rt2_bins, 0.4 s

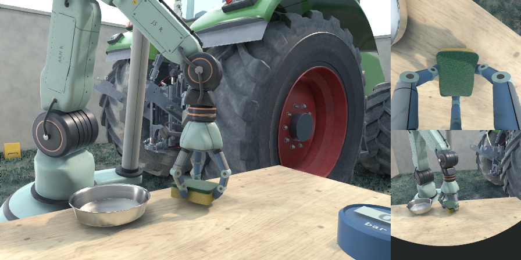R 273 195 37, 0 0 -100, 3 100 0, 62, tips 0 -38 147, 34 20 147, -34 19 147. Camera 751 -188 252, -79 60 -14, 60 80 4

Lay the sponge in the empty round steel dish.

0 118 85 166 128 128 128 171 128 128 128 128 128 128 128 128 128
